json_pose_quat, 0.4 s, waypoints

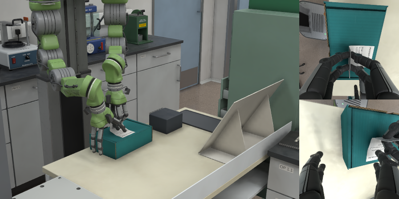R 549 -220 902, -2 33 -94, -14 93 33, 126, tips 18 -74 147, 18 74 147, -18 74 147, -18 -74 147. L 481 -127 927, 3 0 -100, 99 14 3, 0, tips 19 6 145, 18 -4 144, -18 -4 144, -18 6 145. Base. Camera 1780 -1162 1607, -69 65 -33, 69 73 0
{"right": {"position": [0.549, -0.220, 0.902], "rotation": [0.003, -0.072, 0.983, 0.167], "gripper": 0.126, "thumb": [0.018, -0.074, 0.147], "index": [0.018, 0.074, 0.147], "middle": [-0.018, 0.074, 0.147], "ring": [-0.018, -0.074, 0.147]}, "left": {"position": [0.481, -0.127, 0.927], "rotation": [0.011, 0.656, 0.755, 0.012], "gripper": 0.000, "thumb": [0.019, 0.006, 0.145], "index": [0.018, -0.004, 0.144], "middle": [-0.018, -0.004, 0.144], "ring": [-0.018, 0.006, 0.145]}, "base": [0.000, 0.000, 0.000]}

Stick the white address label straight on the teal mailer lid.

{"right": {"position": [0.545, -0.222, 0.882], "rotation": [0.004, -0.067, 0.983, 0.168], "thumb": [0.018, -0.073, 0.147]}, "left": {"position": [0.482, -0.128, 0.926], "rotation": [0.011, 0.655, 0.755, 0.012], "thumb": [0.019, -0.015, 0.131], "index": [0.018, 0.013, 0.135], "middle": [-0.018, 0.015, 0.134], "ring": [-0.018, -0.022, 0.125]}}
